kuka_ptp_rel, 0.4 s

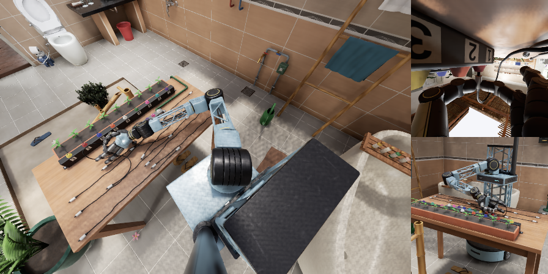R joints 39 106 76 118 -164 15 -35, 657 430 75, 34 91 -23, -94 35 -1, 5, tips 0 -17 158, 30 95 176, 0 11 161, -30 95 176. Torso joints 496. Base. Camera -8 163 830, 39 -30 -87, -61 -79 0

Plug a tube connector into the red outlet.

PTP_REL {A1 0.04, A2 0.08, A3 -0.06, A4 -0.03, A5 -0.05, A6 -0.04, A7 -0.05}
GRIP(0.0)
SET_thumb({thumb_x 0.0, thumb_y 2.0, thumb_z -2.0})
SET_middle({middle_x 0.0, middle_y -2.0, middle_z -3.0})
